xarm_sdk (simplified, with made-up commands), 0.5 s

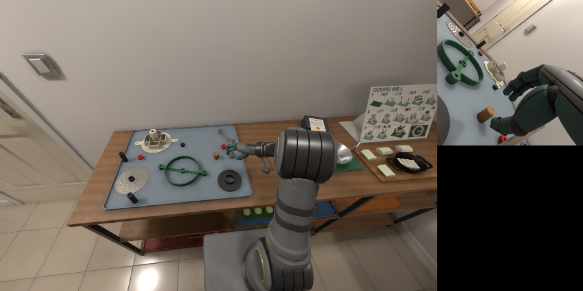R 463 39 113, 31 40 -87, 35 80 49, 36, tips 13 15 104, 20 64 105, 6 64 105. Base. Head -6 47. Camera 19 151 661, 68 -7 -73, -10 -99 0
arm.set_servo_cartesian([462.6, 38.8, 112.7, 150.4, 6.0, 152.7])
arm.set_gripper_position(375)
arm.move_thumb(12.5, 15.4, 104.3)
arm.move_index(19.5, 63.7, 104.9)
arm.move_middle(5.7, 63.6, 105.1)
base.move(0.0, 0.0, 0.0)
head.move(-5.8, 47.0)

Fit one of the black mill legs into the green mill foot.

arm.set_servo_cartesian([455.2, 175.8, 116.8, 159.8, 9.0, 170.1])
arm.set_gripper_position(377)
arm.move_thumb(12.6, 15.3, 104.3)
arm.move_index(19.5, 63.7, 104.8)
head.move(-5.9, 47.0)
